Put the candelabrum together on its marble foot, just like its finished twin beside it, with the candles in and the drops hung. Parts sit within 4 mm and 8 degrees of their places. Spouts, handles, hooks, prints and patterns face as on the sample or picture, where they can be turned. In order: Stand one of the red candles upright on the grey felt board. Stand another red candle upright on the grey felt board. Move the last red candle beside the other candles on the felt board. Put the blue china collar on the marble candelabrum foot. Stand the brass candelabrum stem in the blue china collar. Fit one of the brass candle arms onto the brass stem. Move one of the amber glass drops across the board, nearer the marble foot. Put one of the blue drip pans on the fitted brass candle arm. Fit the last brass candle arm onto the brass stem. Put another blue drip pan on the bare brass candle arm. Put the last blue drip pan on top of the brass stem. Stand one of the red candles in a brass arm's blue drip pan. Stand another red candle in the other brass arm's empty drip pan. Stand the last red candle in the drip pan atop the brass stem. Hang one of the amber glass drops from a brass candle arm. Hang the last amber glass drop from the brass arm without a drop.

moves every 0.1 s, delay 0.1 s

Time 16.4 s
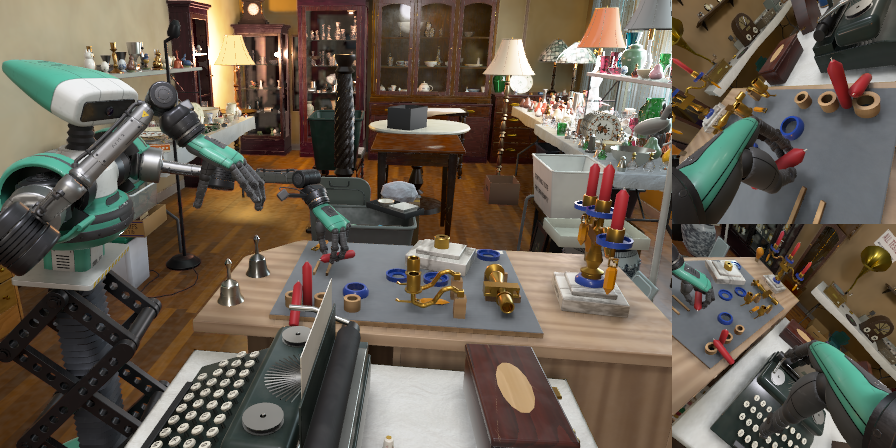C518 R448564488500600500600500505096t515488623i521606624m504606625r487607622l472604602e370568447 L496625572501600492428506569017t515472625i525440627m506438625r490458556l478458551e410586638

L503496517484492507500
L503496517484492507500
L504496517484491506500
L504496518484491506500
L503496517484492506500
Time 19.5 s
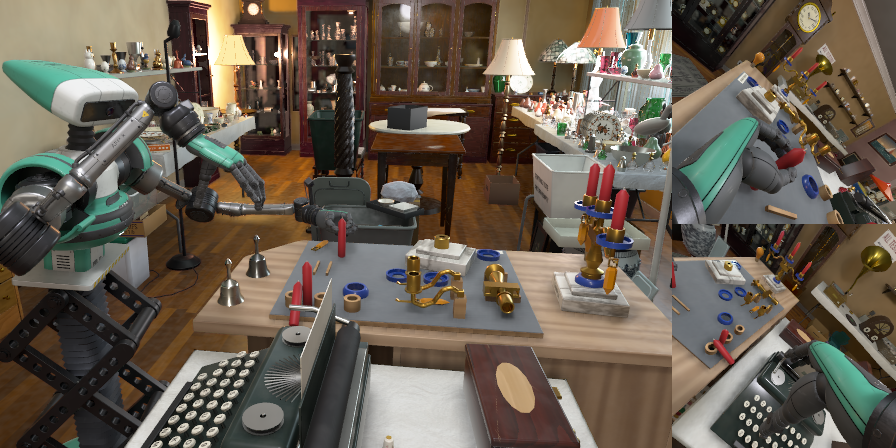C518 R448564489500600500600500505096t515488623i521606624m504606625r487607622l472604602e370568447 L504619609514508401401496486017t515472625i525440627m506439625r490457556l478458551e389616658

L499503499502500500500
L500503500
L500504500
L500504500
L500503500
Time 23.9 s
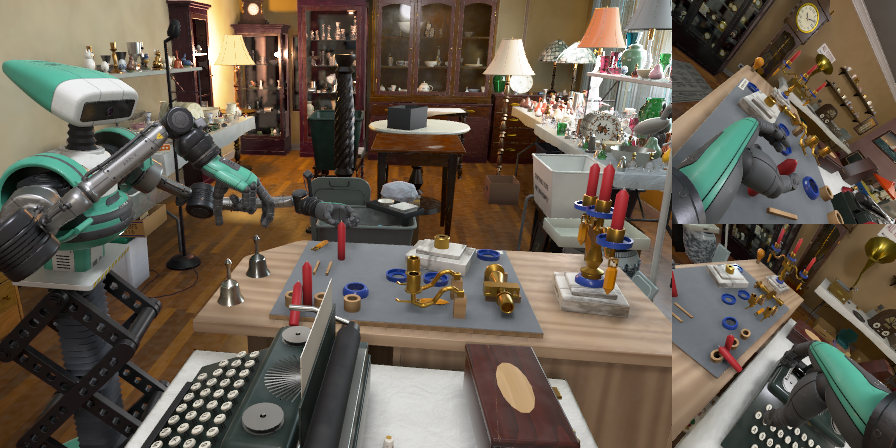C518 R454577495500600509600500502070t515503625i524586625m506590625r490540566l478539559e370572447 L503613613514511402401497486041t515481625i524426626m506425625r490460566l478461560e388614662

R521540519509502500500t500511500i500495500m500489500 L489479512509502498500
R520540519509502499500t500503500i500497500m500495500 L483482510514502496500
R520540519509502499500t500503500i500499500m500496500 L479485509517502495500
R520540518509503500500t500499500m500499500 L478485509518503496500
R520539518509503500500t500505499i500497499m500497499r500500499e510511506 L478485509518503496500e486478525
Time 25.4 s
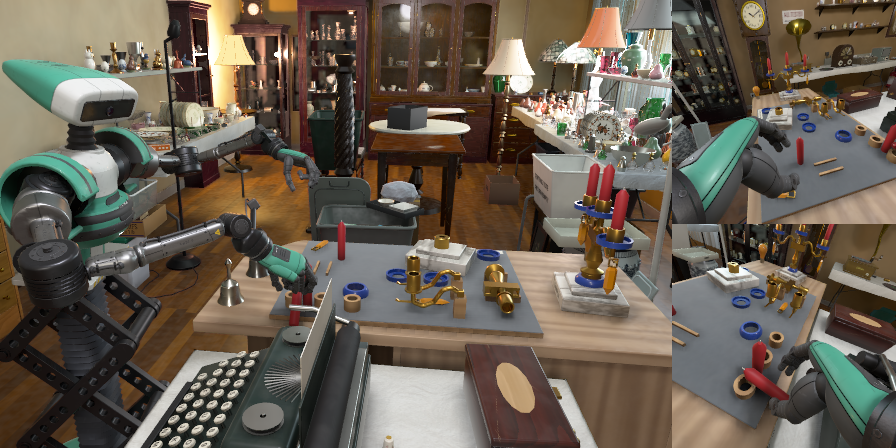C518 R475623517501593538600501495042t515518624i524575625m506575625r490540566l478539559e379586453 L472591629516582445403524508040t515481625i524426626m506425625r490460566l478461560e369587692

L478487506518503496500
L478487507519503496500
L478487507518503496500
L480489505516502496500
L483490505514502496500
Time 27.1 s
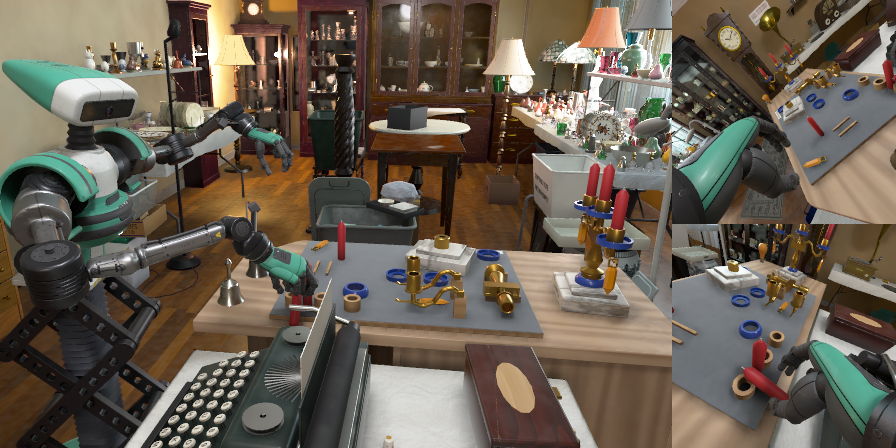C518 R476625518502593537600500495042t515518624i524575625m506575625r490540566l478539559e380587454 L454581636525597492408526529040t515481625i524426626m506425625r490460566l478461560e360578696

R501514506
R500514507500500500500
R500513506
R500511506
R500507504
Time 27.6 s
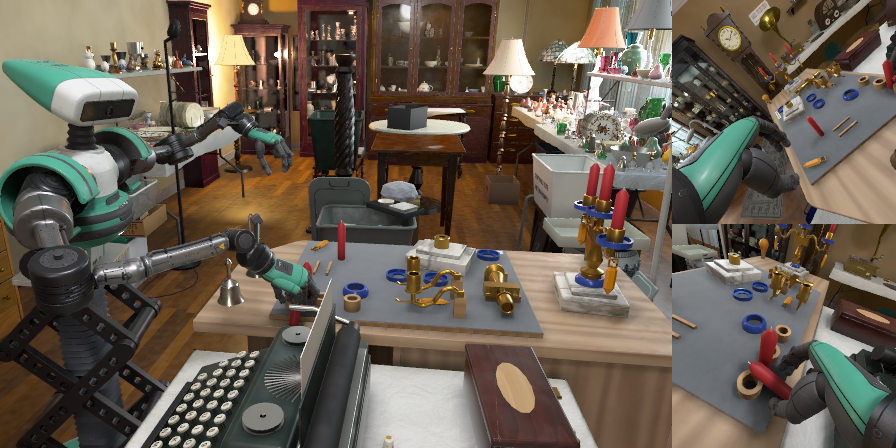C518 R476633521503593537600499494042t515518624i524575625m506575625r490540566l478539559e381590455 L454581636525597492408526529040t515481625i524426626m506425625r490460566l478461560e360578696

R500502501
hold
hold
hold
Rt500503500i500498500m500498500 L499500500501500500500
Rt500505500i500496500m500495500
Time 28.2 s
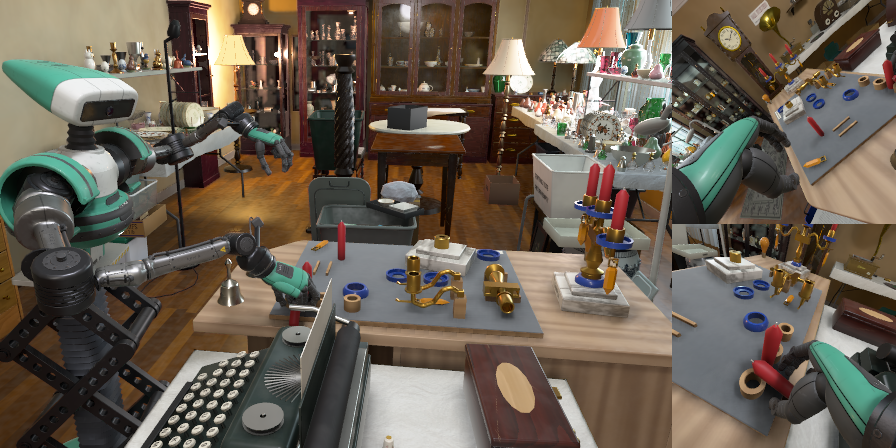C518 R476635522503593537600499494042t515518624i524575625m506575625r490540566l478539559e381591456 L454581636525597492408526529040t515481625i524426626m506425625r490460566l478461560e360578696

Ri500496500
Rt500504500i500496500m500495500
Rt500504500i500496500m500495500
Ri500496500m500495500
Rt500504500i500496500m500495500
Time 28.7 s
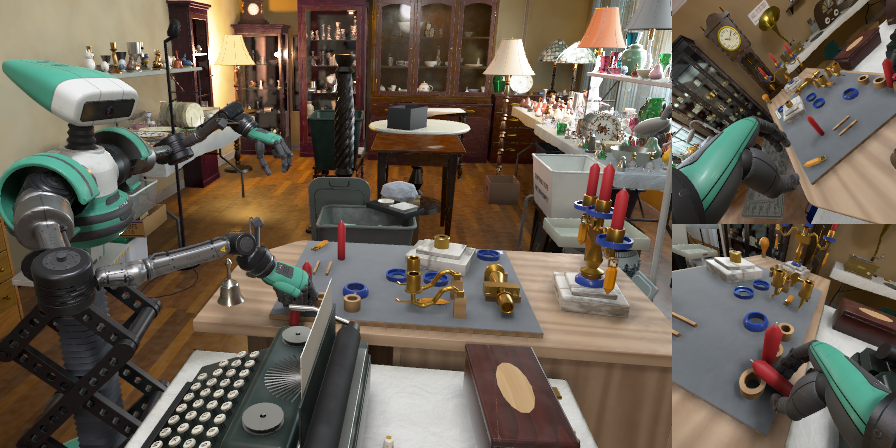C518 R476635522503593537600499494028t515525624i524569625m506567625r490540566l478539559e381591456 L453581636525597493408526529040t515481625i524426626m506425625r490460566l478461560e360578696

Rt500504500i500496500m500495500
Rt500504500i500496500m500495500
Rt500499500i500496500m499500500
Ri500496500
Rt500501500i499500500m500499500
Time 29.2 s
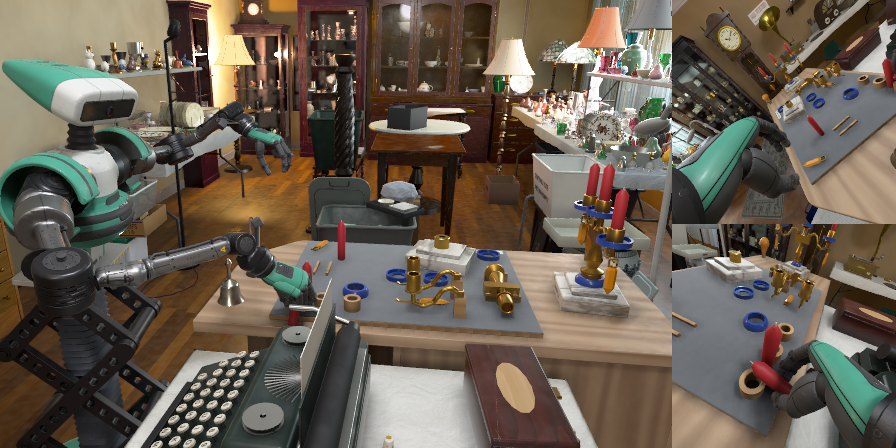C518 R476635522503593537600499494022t515527624i524563625m506563626r490540566l478539559e381591456 L453581636525597493408526529040t515481625i524426626m506425625r490460566l478461560e360578696

Rt501508499i499499500m500496499r500500499
Rt501513497i499497499m500494498r500500497l500500498
Rt501514496i500494498m500493497l501500497
Rr500500497
Ri499493498m500492497r500500497l501501498
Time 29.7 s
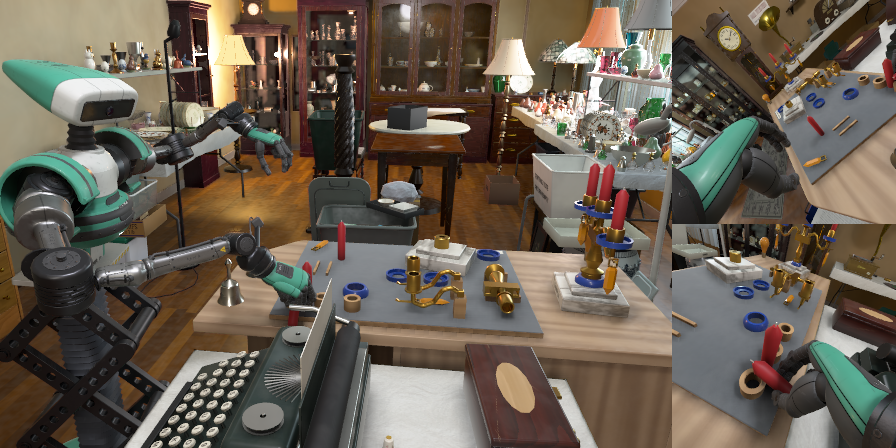C518 R476635522503593537600499494018t515529624i524563625m506563625r490540564l479540557e381591456 L453581636525597493408526529040t515481625i524426626m506425625r490460566l478461560e360578696

Rr500500497l501500498
Rr500500497l500500498
R500499500
R498495500r500500497l500500498
R496491500
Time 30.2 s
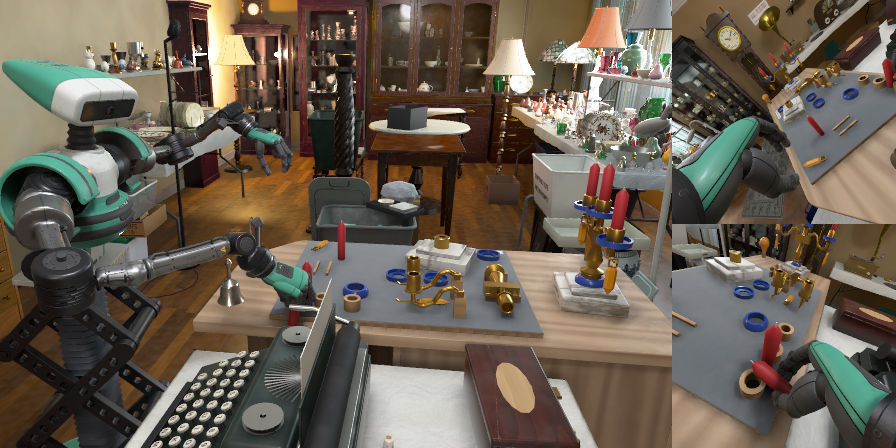C518 R476635522503593537600499494018t515529624i523562625m506562625r491540560l479540554e381591456 L453581636525597493408526529040t515481625i524426626m506425625r490460566l478461560e360578696

R495490500r500501498l500501498
R495490501
R495489500
R495489500r499501499l500501499
R495490500
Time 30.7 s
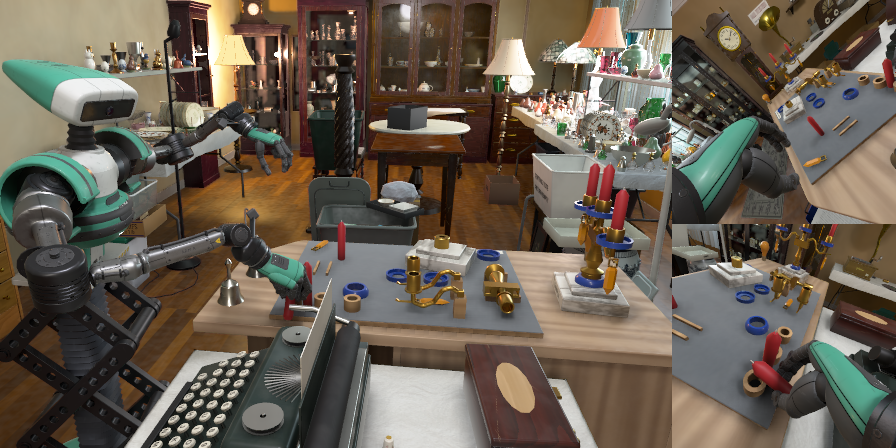C518 R474629522503593537600499494018t515529624i523562625m506562625r491540557l478541552e380589454 L453581636525597493408526529040t515481625i524426626m506425625r490460566l478461560e360578696

R495490500e498493497
Rr500502499
R499498500
hold
hold
R497489500
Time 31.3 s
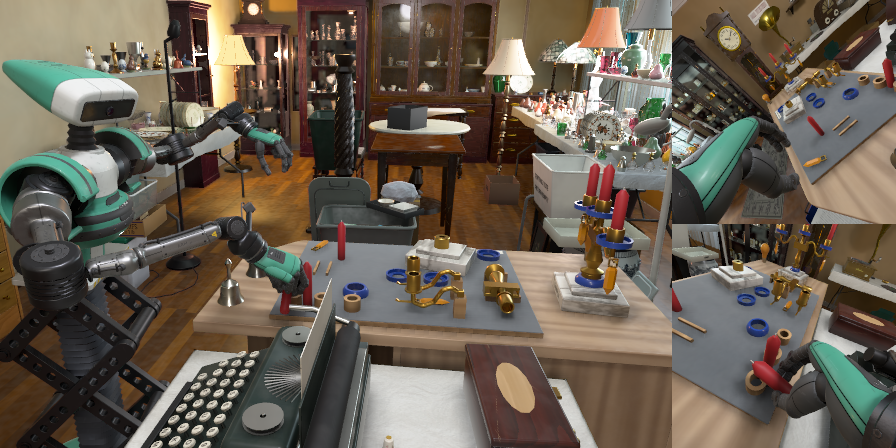C518 R472626522503593537600499494018t515529624i523562625m506562625r490543556l478542551e379587453 L453581636525597493408526529040t515481625i524426626m506425625r490460566l478461560e360578696

R492477500501500500500
R488464499503501499500
R485455499504501499500
R483450499503501500500
R485451501504501500500
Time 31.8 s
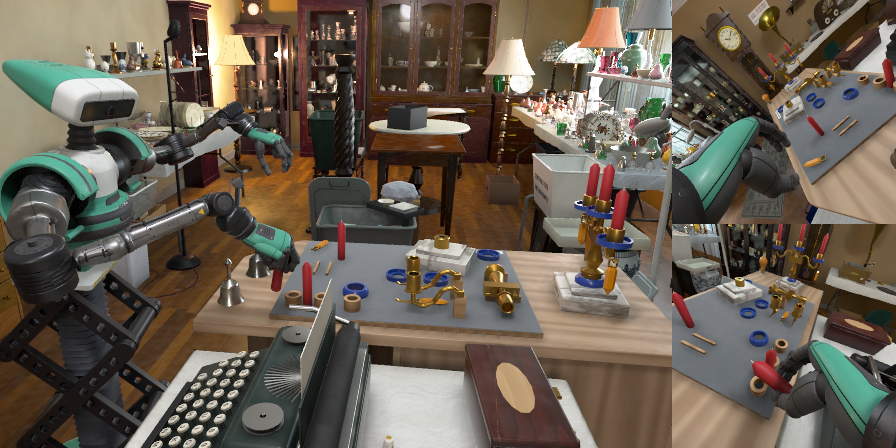C518 R467609522505591540600498493018t515529624i523562625m506562625r490543556l478542551e376583451 L453581636525597493408526529040t515481625i524426626m506425625r490460566l478461560e360578696

R494462509507501499500
R505477519510502499500
R517496530513503498500e517506509
R526510537515503497500
R530517540516503497500
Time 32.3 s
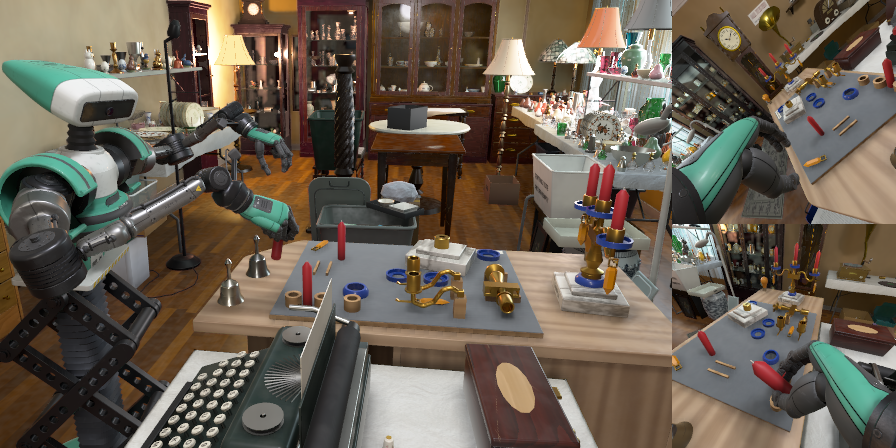C518 R469596532509583555599497489018t515529624i523562625m506562625r490543556l478542551e379581452 L453581636525597493408526529040t515481625i524426626m506425625r490460566l478461560e360578696

R530519540517504497500
R529519540517504497500
R529518540516504497500
R530519541516504497500
R530520541516505496500
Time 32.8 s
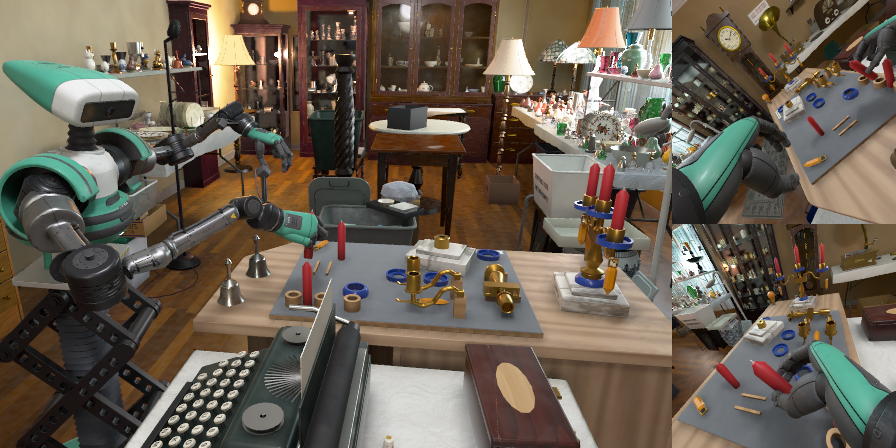C518 R486605555516562577598497482018t515529624i523562625m506562625r490543556l478542551e391593464 L453581636525597493408526529040t515481625i524426626m506425625r490460566l478461560e361578696

R530520541516505496500
R530519541516504497500
R529519540516504497500
R528518539516505497500e510524549
R525520535514504497500
